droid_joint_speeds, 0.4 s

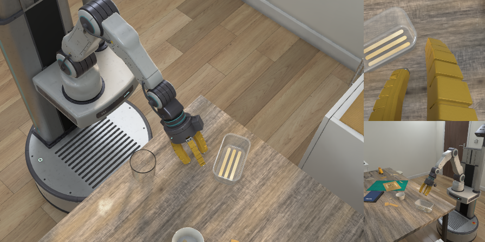R joints -1 22 109 12 -8, 589 9 95, 61 1 -79, 13 -99 9, 47. Torso joints 284. Camera 963 -541 1352, -34 41 -85, 74 67 4

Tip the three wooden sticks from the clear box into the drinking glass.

[0.00, 0.45, -0.73, 0.36, -0.05, 0.54, 0.000]
